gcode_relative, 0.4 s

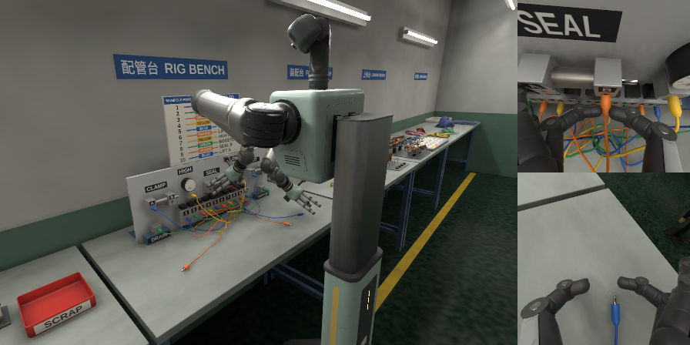R 304 -330 41, -36 -57 -74, -90 42 13, 36, tips 0 -28 129, 23 102 129, 0 26 130, -23 102 129. L 593 -40 160, 66 -1 -75, -2 -100 0, 7, tips 0 16 129, 23 -103 128, 0 -9 130, -23 -100 131. Base. Camera -458 797 637, 67 -68 -29, -72 -70 -2

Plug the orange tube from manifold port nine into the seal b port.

T1 G91 G1 X0.0 Y0.0 Z0.0 A0.0 B0.0 C0.0 S36.1
T2 G91 G1 X6.7 Y0.4 Z0.8 A-0.1 B-0.1 C0.2 S0.0
T2 M100 (index) 0.0 3.3 3.3
M100 (base) -0.4 0.0 0.0
